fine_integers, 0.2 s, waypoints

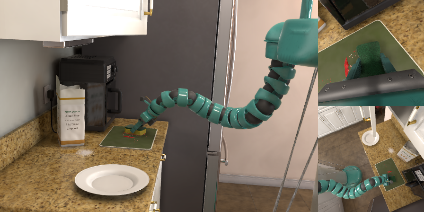R 767 -291 27, 64 -14 -75, -22 -97 0, 52. Camera 370 1427 545, 16 -96 -22, -98 -17 5
76726,-29137,2729,28539,-3251,10712,5189

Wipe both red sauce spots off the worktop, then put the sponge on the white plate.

76250,-32298,2529,28525,-3253,10641,5075
